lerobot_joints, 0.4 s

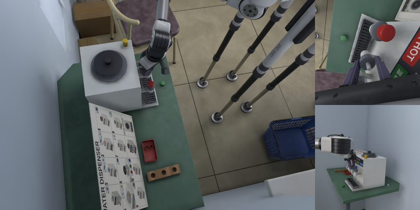R joints 50 88 -90 118 -102 89 131, 709 62 174, 19 -4 -98, 87 46 15, 38. Torso joints 677. Base. Camera 868 558 1121, -15 -32 -94, -95 30 5
{"j1.pos": 49.5, "j2.pos": 88.2, "j3.pos": -89.6, "j4.pos": 117.8, "j5.pos": -102.4, "j6.pos": 89.3, "j7.pos": 131.0, "grip.pos": 35, "t1.pos": 676.7, "forward.pos": 0.0, "left.pos": 0.0, "turn_left.pos": 0.0}

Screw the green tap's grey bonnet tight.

{"j1.pos": 50.4, "j2.pos": 88.2, "j3.pos": -89.9, "j4.pos": 118.6, "j5.pos": -103.1, "j6.pos": 87.8, "j7.pos": 127.0, "grip.pos": 47, "t1.pos": 676.7, "forward.pos": -0.1, "left.pos": -0.1, "turn_left.pos": 0.0}
